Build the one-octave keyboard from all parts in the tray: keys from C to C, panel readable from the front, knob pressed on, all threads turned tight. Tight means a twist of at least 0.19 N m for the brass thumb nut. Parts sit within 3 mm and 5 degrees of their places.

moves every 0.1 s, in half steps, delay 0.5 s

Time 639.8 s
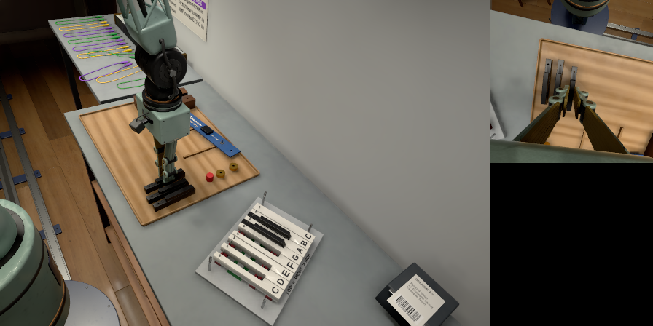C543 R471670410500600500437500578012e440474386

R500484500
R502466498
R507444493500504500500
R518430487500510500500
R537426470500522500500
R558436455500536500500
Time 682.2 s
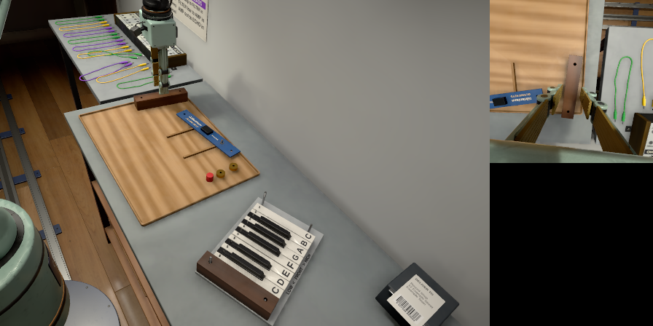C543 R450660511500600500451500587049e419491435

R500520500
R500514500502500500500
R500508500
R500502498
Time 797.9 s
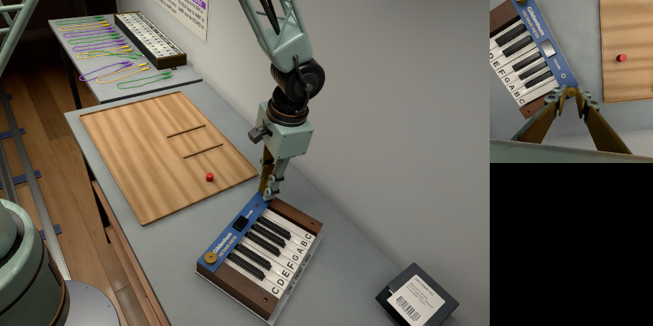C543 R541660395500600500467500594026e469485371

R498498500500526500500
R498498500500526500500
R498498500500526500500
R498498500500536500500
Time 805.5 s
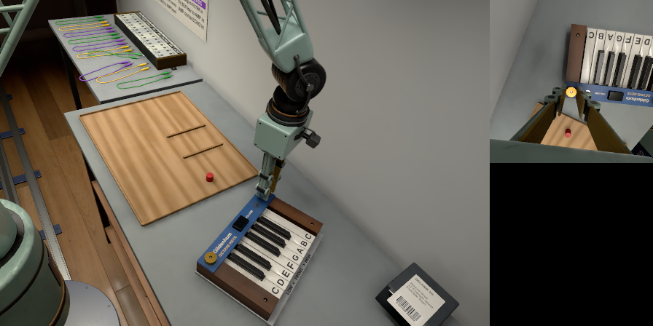C543 R541660395500600500437500422027e469485371

R500500500500582500500
R500500500500582500500
R500500500500582500500
R500500500500582500500
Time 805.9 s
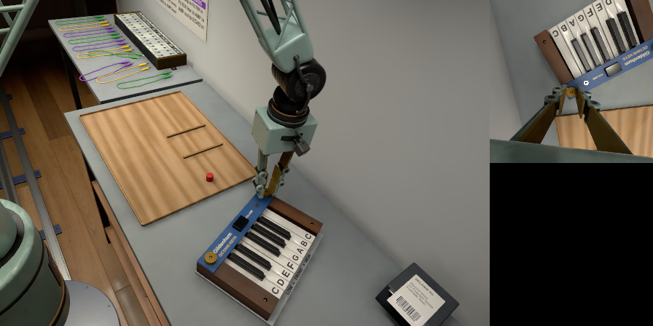C543 R541660395500600500404500472026e469485371

R500500500500582500500
R500500500500582500500
R500500500500580500500
R500500500500582500500
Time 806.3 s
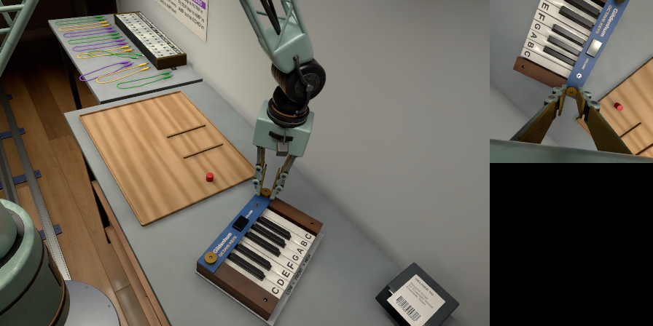C543 R541660395500600500405500532026e469485371

R500500500500582500500
R500498500500582500500
R500498500500582500500
R500498500500582500500
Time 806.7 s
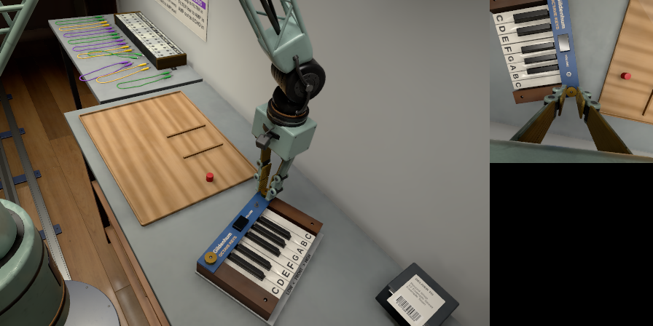C543 R541660395500600500441500581026e469485371

R500498500500582500500
R500498500500582500500
R500498500500582500500
R500498500500582500500
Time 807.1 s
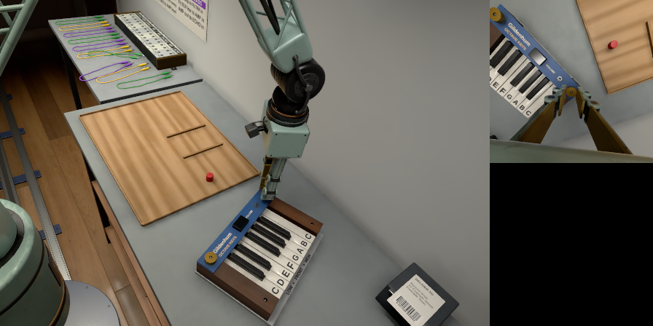C543 R541660395500600500498500600026e469485371

R500498500500582500500
R500498500500582500500
R500498500500582500500
R500498500500582500500
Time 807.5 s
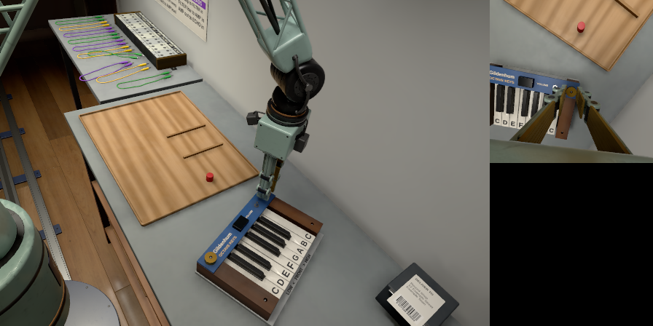C543 R541660395500600500555500583026e469485371

R500498500500582500500
R500498500500582500500
R500498500500582500500
R500498500500582500500
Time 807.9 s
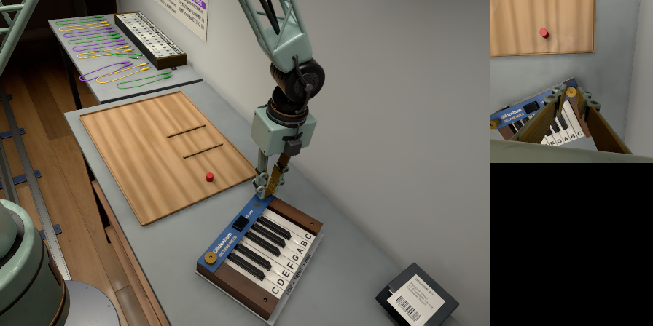C543 R541660395500600500593500536026e469485371

R500498500500582500500
R500498500500582500500
R500498500500572500500
R500498500500542500500
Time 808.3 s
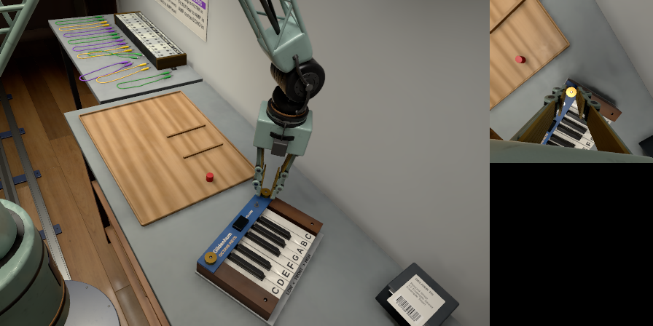C543 R541660395500600500597500476026e469485371

hold
hold
R500498500500464500510
R500498500500430500506
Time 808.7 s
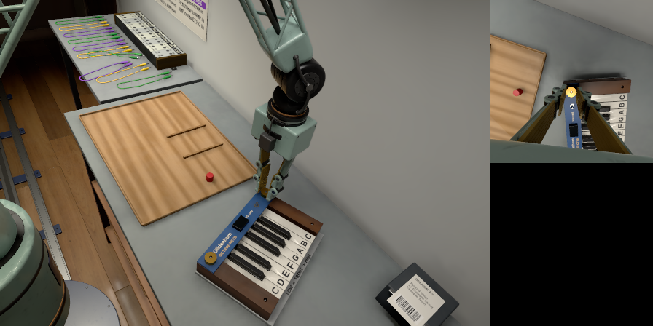C543 R541660395500600500566500425026e469485371

R500498500500416500500
R500500500500416500500
R500502500500416500500
R500502500500416500500
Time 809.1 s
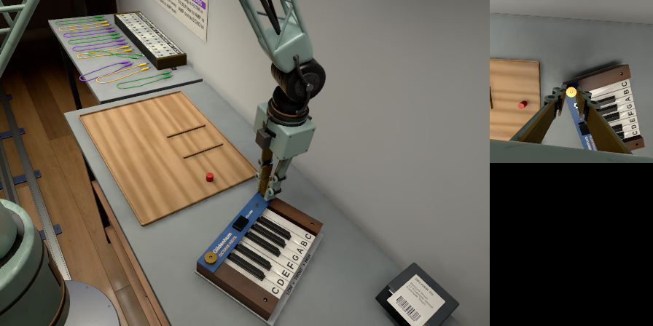C543 R541660395500600500551500414026e469485371

R498500500500418500500
R498500500500418500500
R500500500500416500500
R500500500500416502500
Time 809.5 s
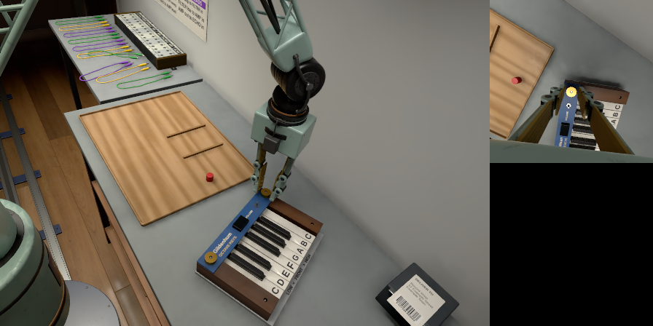C543 R541660395500600500589500454037e469485371

R500500500500416502500
R500500500500416500500
R500500500500418500500
R500500500500418500500
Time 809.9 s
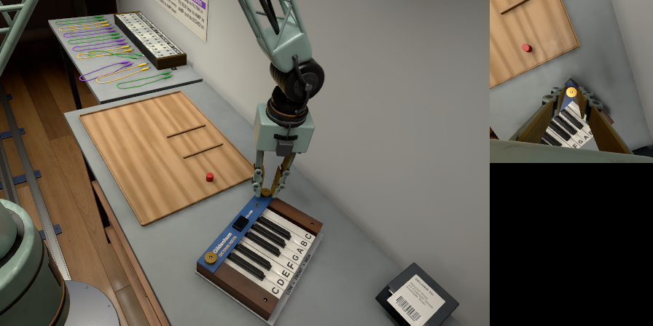C543 R541660395500600500599500514033e469485371

R500502500500416500500
R500502500500416500500
R500500500500416500500
R500500500500448500487
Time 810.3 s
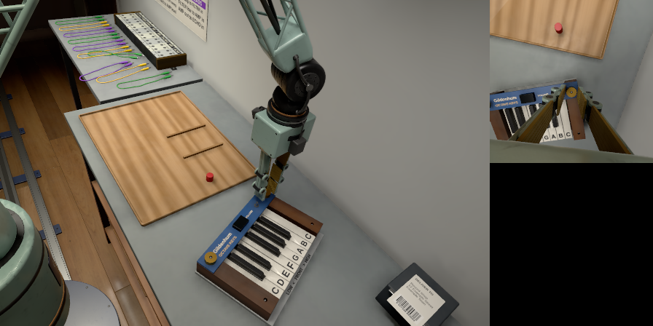C543 R541660395500600500572500570033e469485371

R500500500500514500500
R500500500500564500500
R500500500500584500500
R500498500500586500500
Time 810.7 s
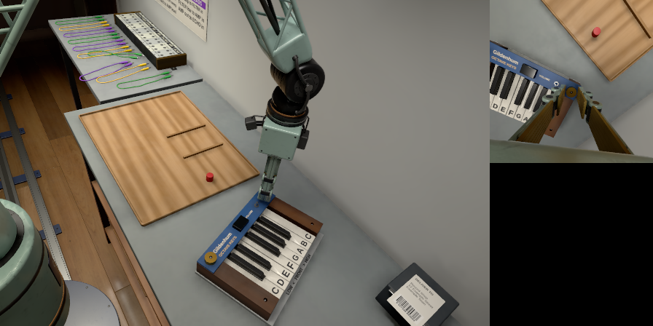C543 R541660395500600500517500598033e469485371

R500498500500584500500
R500498500500582500500
R500498500500584500490
R500498500500584500500
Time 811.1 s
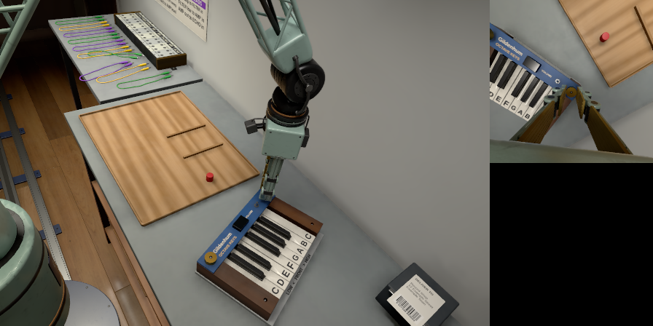C543 R541660395500600500517500599027e469485371

R500498500500582500500
R500498500500582500500
R500498500500584500500
R500498500500584500500
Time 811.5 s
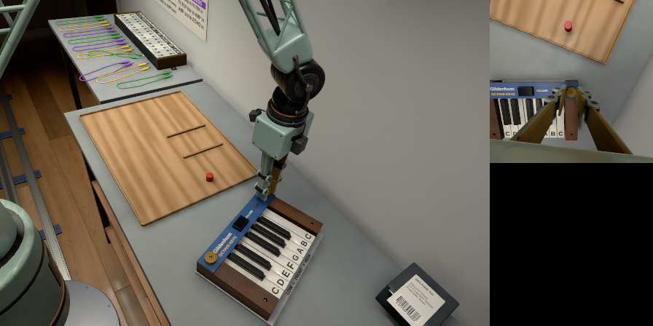C543 R541660395500600500571500570027e469485371

R500498500500584500500
R500498500500584500500
R500500500500500500500
hold
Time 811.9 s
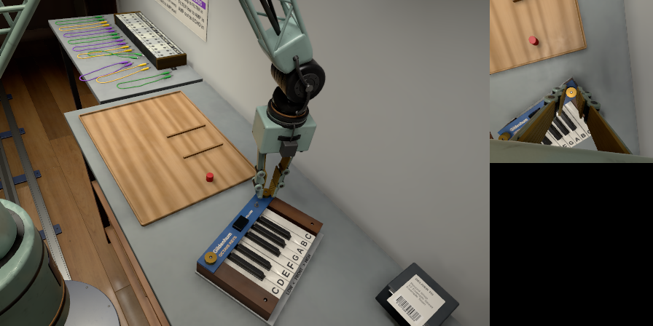C543 R541660395500600500599500516026e469485371

hold
hold
hold
R500500500500500500500
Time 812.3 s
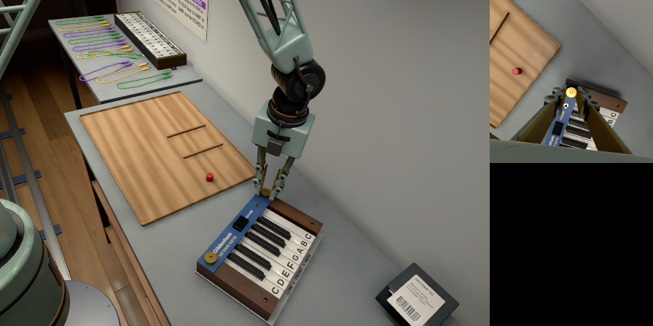C543 R541660395500600500590500456027e469485371

R500500500500510500500
R500500500500520500500
R500500500500518500500
hold
hold
